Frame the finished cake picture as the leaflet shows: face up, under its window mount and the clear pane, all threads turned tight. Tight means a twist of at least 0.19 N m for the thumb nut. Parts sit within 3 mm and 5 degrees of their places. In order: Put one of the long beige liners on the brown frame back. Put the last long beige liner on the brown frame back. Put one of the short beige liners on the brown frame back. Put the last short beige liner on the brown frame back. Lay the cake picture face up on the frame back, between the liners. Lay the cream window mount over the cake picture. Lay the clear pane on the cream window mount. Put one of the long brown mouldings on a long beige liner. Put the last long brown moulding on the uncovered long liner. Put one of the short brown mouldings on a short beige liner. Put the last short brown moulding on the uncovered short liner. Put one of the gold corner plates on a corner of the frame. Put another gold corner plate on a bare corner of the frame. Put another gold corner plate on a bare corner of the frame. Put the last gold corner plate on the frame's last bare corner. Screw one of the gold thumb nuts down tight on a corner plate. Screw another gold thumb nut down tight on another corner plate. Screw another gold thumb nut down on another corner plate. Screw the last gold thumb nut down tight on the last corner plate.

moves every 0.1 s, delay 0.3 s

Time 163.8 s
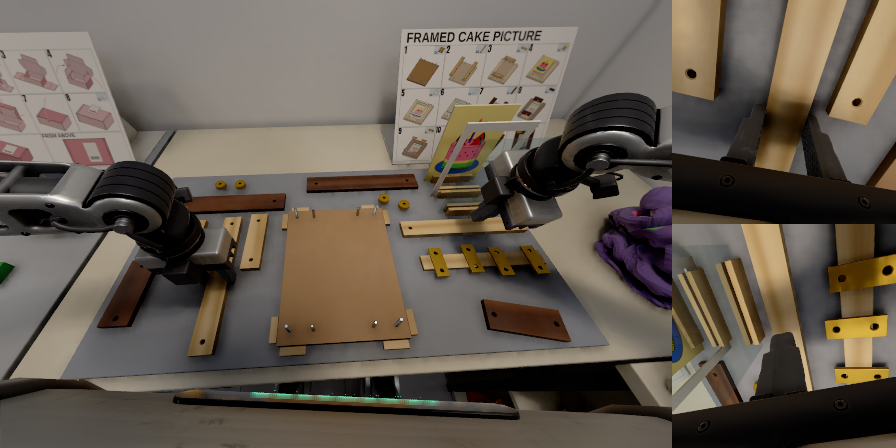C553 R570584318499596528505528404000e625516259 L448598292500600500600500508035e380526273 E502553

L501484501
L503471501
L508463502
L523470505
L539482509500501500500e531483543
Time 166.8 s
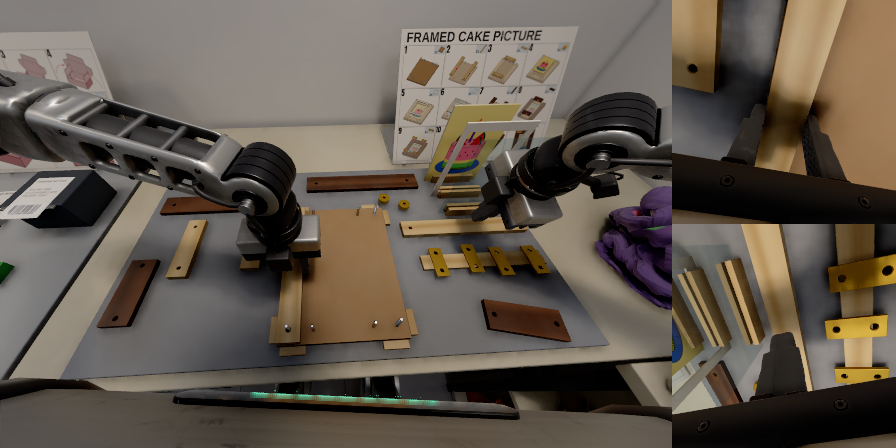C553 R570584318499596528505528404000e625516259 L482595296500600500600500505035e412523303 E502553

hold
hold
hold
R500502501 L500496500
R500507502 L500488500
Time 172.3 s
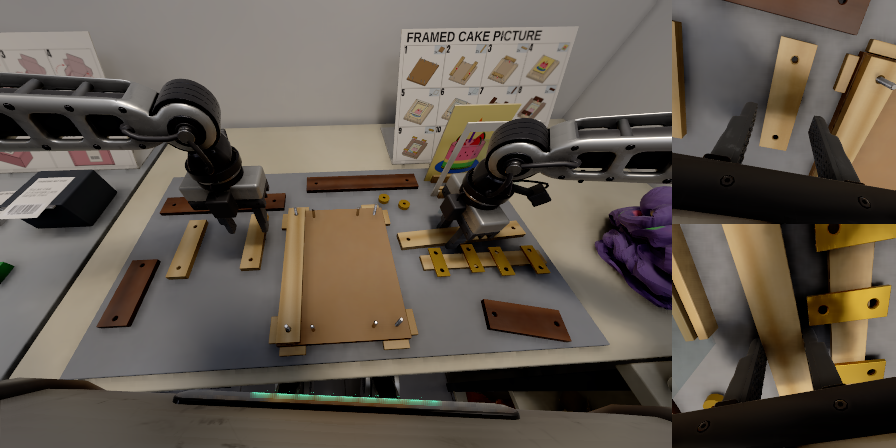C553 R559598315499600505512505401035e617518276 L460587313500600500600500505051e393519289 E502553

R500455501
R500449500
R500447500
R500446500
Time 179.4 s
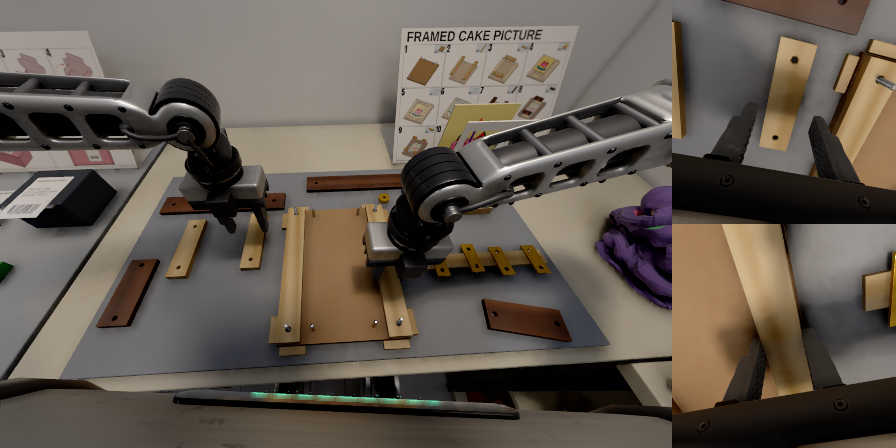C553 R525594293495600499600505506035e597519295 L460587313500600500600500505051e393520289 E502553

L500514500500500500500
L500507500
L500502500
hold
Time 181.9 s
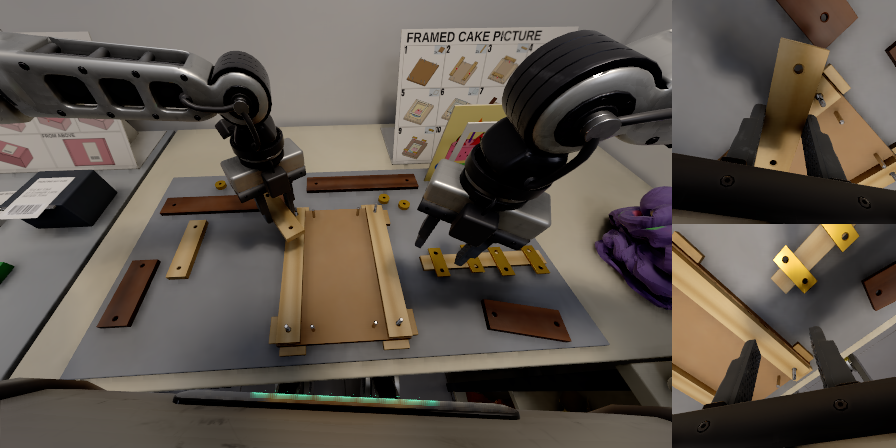C553 R541571292497600502586504448048e612508279 L476582319499600500580501560035e406517299 E502553

R518489496499518499500 L517499506500481500500
R518488495500518499500 L517499507501481500500
R518488494500518499500 L517500506501482500500
R519489493499518500500 L518501506500482500500
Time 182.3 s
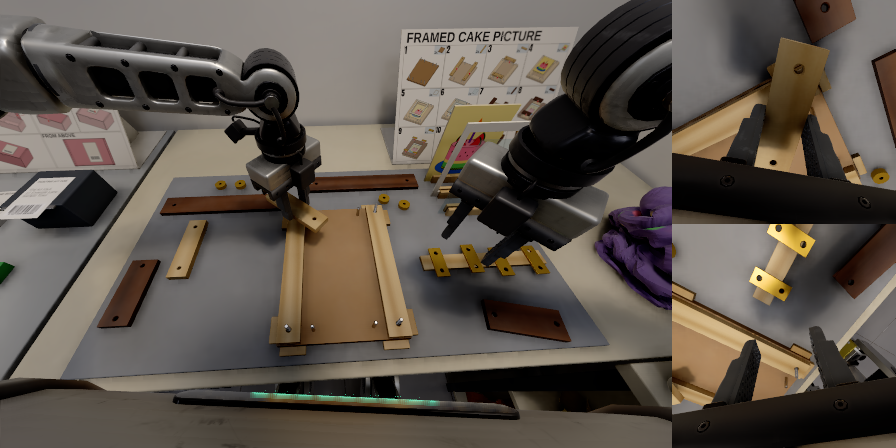C553 R548566291498600502569503427048e618508270 L483582322500600499559501581035e414516303 E502553

R519489493499518500500 L518500506500481500500
R518488492499518499500 L517500506500481500500
R518488492499517499500 L517500506500481500500
R518489492499517500500 L517500506500482500500
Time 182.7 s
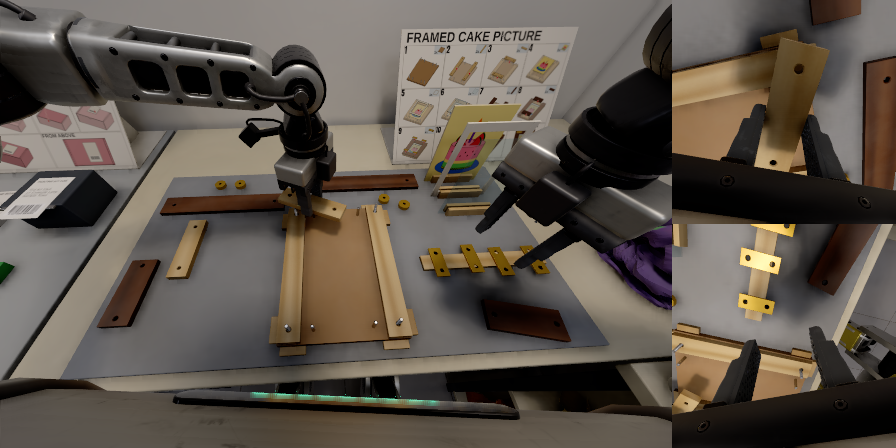C553 R556561288498600502546502411048e623509261 L491582325500600500534501594035e421515306 E502553

R518489493500517500500 L516501506501483500500
R516490493500516499500 L513503505501484499500
R512493495499512499500 L508508503500490499500
R507496497499507500500 L503512502500497500500
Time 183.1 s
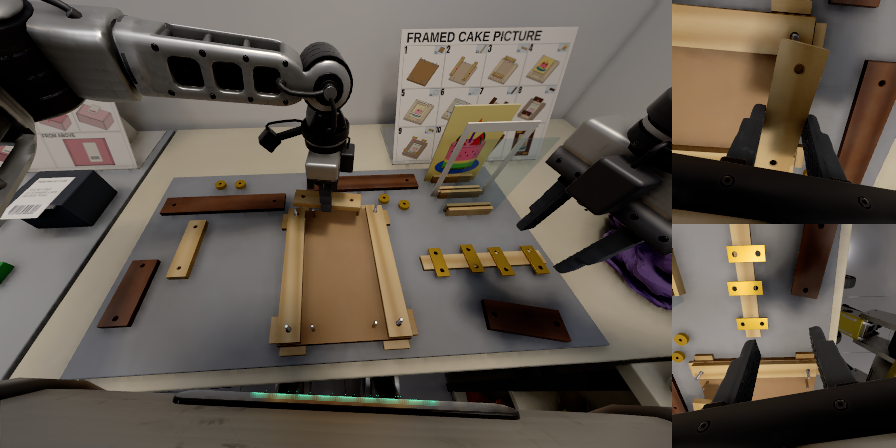C553 R564556285499600501521501402048e627512252 L498582327499600499507501600035e429515308 E502553

R504497499500504500500 L501511501
R502498499 L500506500
R500499500500501500500
R500500500
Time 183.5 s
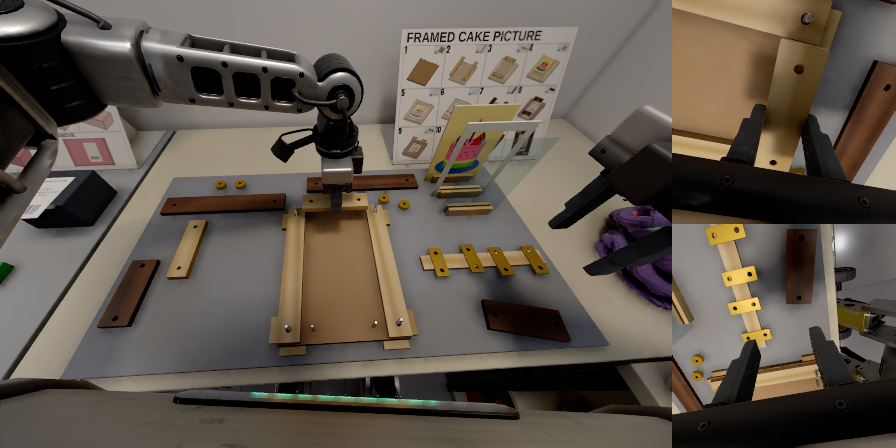C553 R569553283499600500506500400048e629515246 L501586328500600500495500600035e433517309 E502553

hold
hold
L501503500
L502507500
L501511500
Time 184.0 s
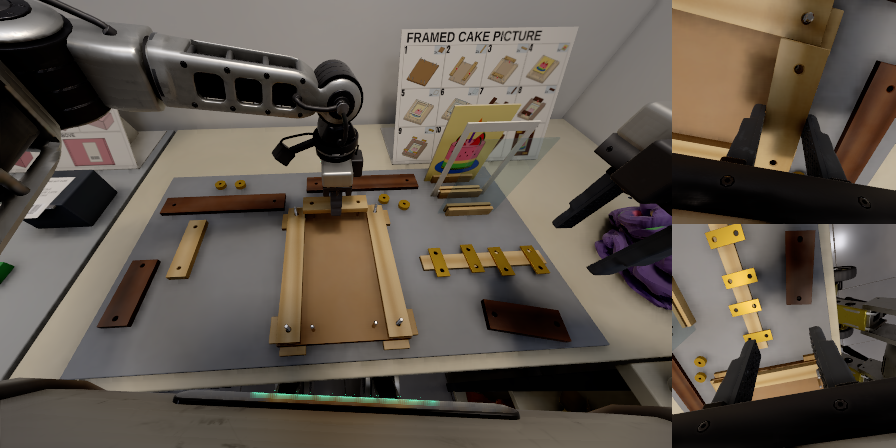C553 R569553283500600501504501400048e629515246 L501587328500600500495500600035e433518310 E502553

L500513500
L500514500e503504501
L500514500
L500508500
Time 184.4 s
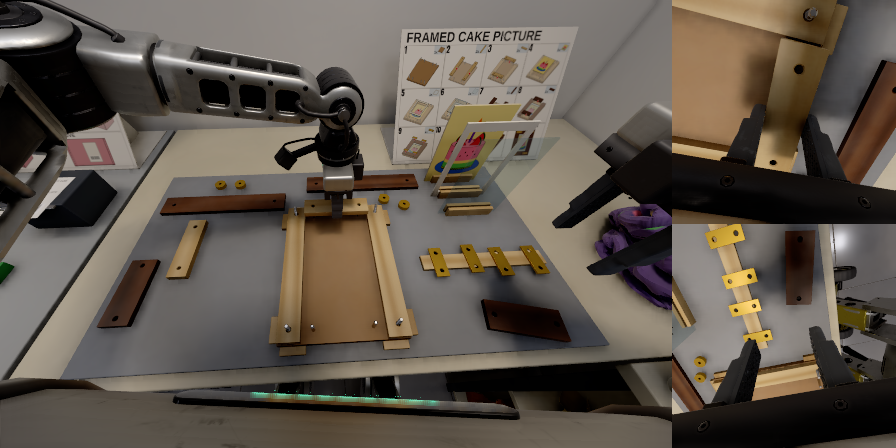C553 R569553283500600501504501400048e629515246 L502590328500600500495500600035e434519310 E502553

L500503500
hold
hold
L500500500500500500510
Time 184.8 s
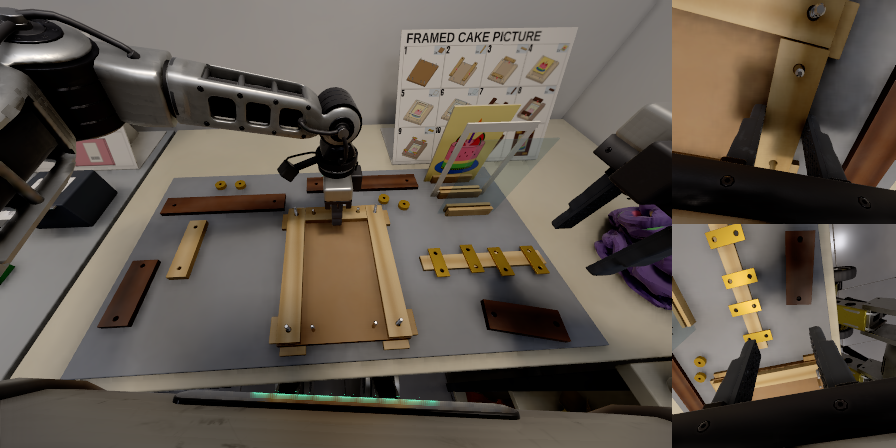C553 R569553283500600501504501400048e629515246 L502595328500600500495500600035e435522310 E502553

L500500500500500500509
hold
hold
L500496500
L500488500
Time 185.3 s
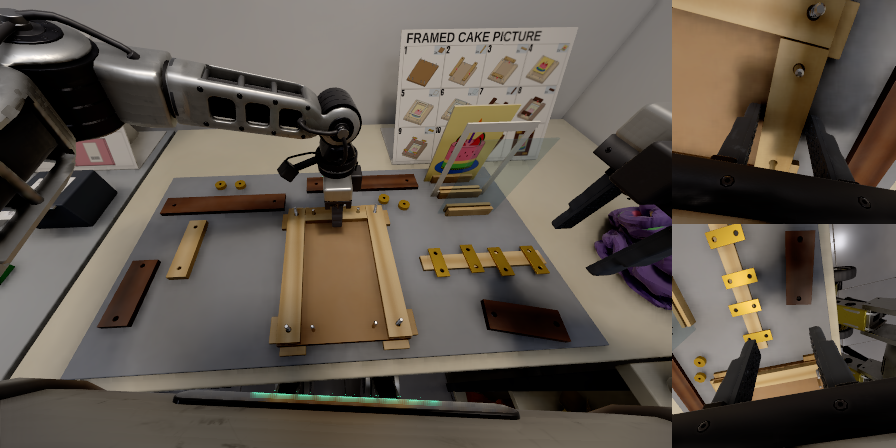C553 R569553283500600501504501400048e629515246 L502595328500600500495500600044e434522310 E502553

L497478500500501500506
L492470498500504500500
L485473496500508500500
L478485494500514500500
L473495493499517500500
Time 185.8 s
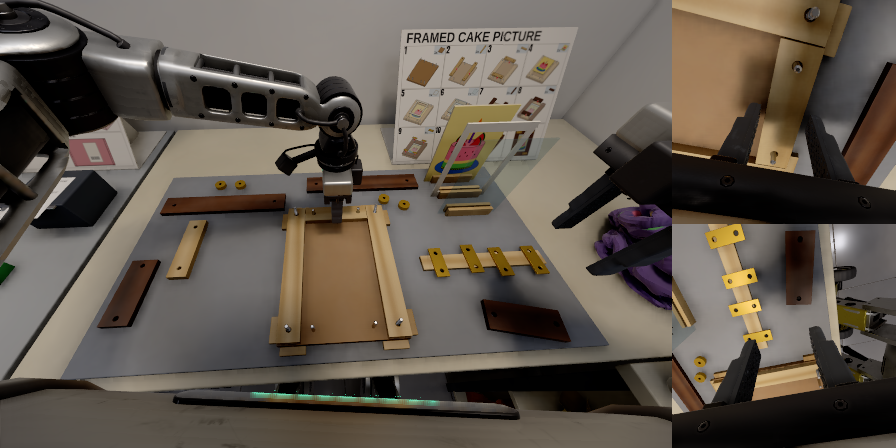C553 R569553283500600501504501400048e629515246 L501590328500600500496500600051e433519310 E502553

L471499493499518500500
L470500492500518500500
L469500492500519500500
L469500492500519501500
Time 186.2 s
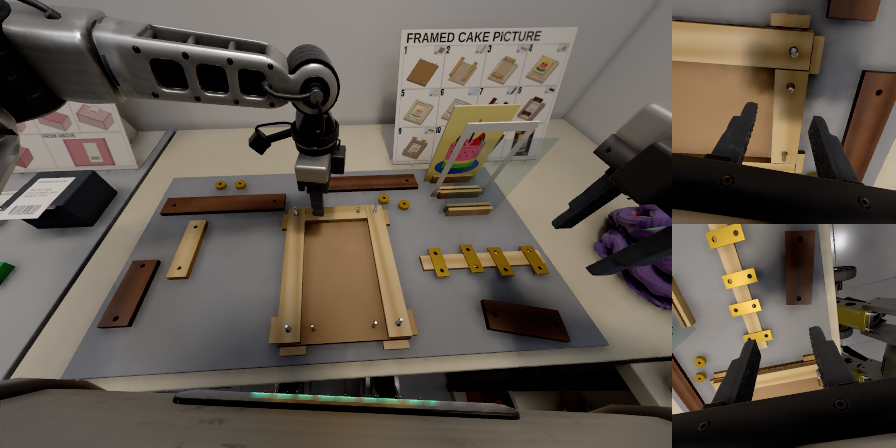C553 R569553283500600501504501400048e629515246 L494582326500600500511500599050e424515307 E502553

L470501492500518501500
L470501492500518500500
L469500492499518500500e474499482
L469500492500518500500
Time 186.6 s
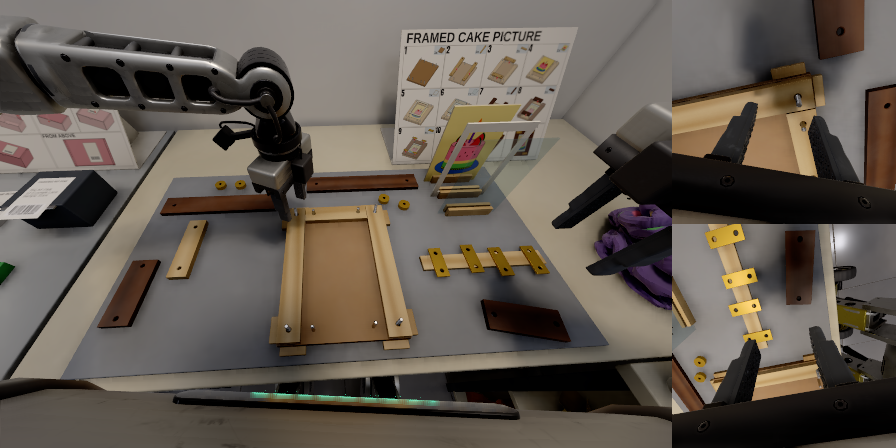C553 R569553283500600501504501400048e629515246 L479582323500600500541500591050e411516302 E502553

R500500500 L470500492500518500500
L470500492500518501500
L470500493500519501500
L470500492500519500500
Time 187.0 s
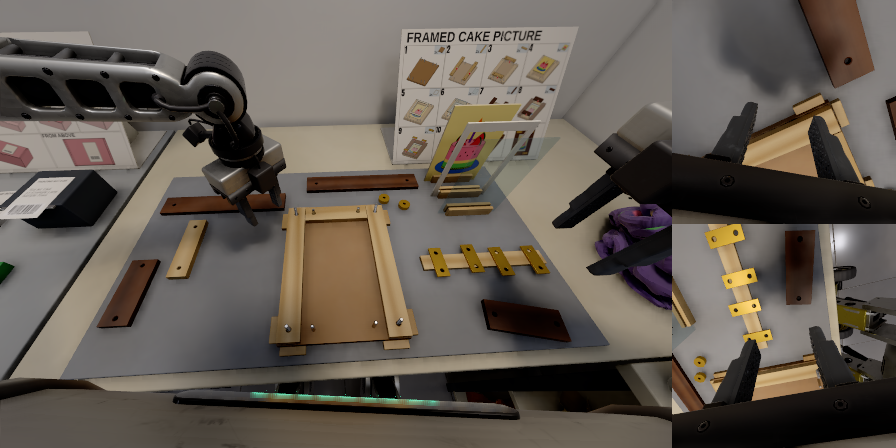C553 R569553283499600501504501400048e629515246 L466582319501600500564500576050e399516294 E502553

L469500492499518500500
L469500492499518501500
L470500492500519501500
L470500492500519500500
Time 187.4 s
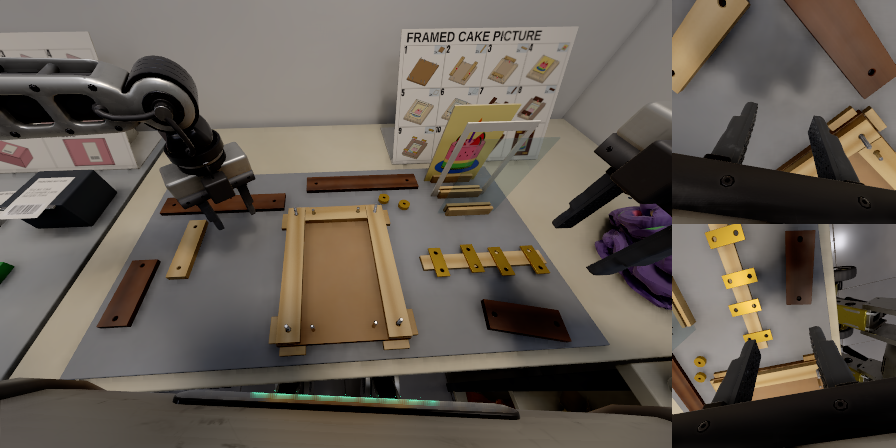C553 R569553283499600501504501400048e629515246 L453582316500600500583499555050e389518284 E502553

L470500492500518500500
L471501493500518500500
L473501493500517500500
L479505494500513501500
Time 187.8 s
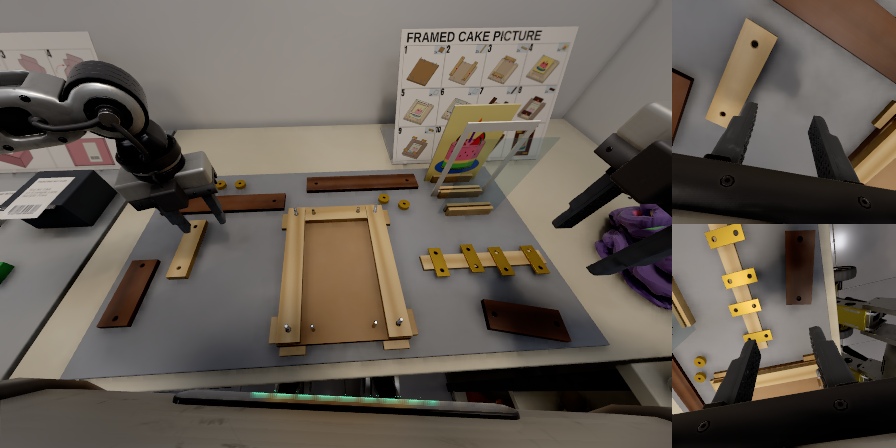C553 R569553283500600501504501400048e629515246 L440582312500600500595500530050e380521272 E502553

L489510497500507501500
L496511499
L499508500
hold
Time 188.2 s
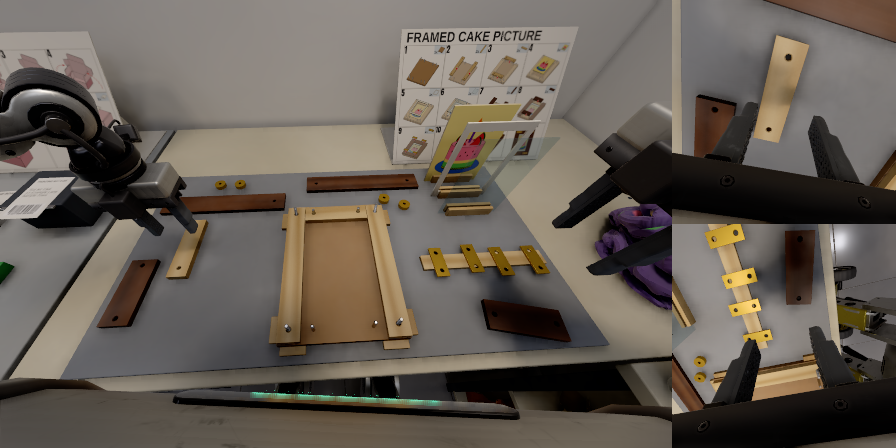C553 R569553283500600501504501400048e629515246 L428583310500600500600500507050e375523261 E502553

L500501500
hold
hold
L500506500
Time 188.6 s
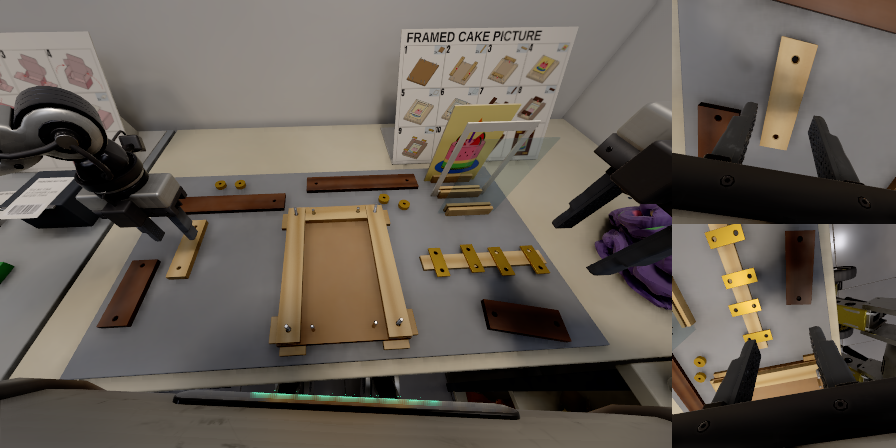C553 R569553283500600501504501400048e629515246 L427587309500600500600500505050e375524260 E502553

L500512500
L500518500e501500502
L501522500
L501520500
L500515500
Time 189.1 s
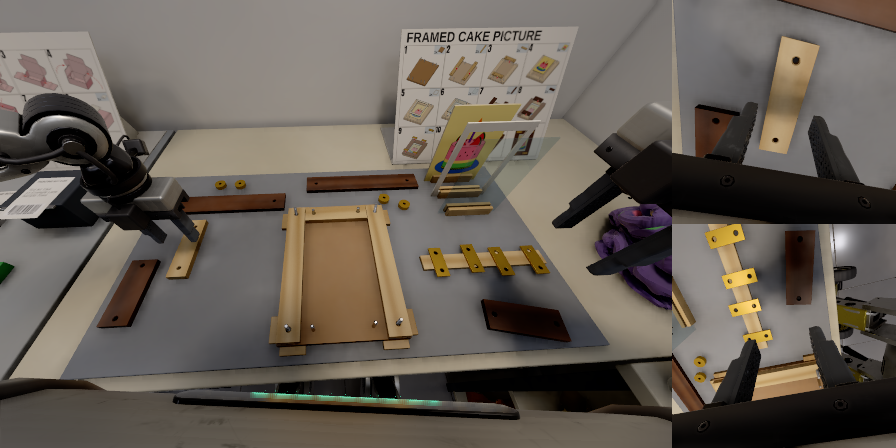C553 R569553283500600501504501400048e629515246 L427589309500600500600500505050e375525260 E502553

hold
L500502500
hold
L500500500500500500460
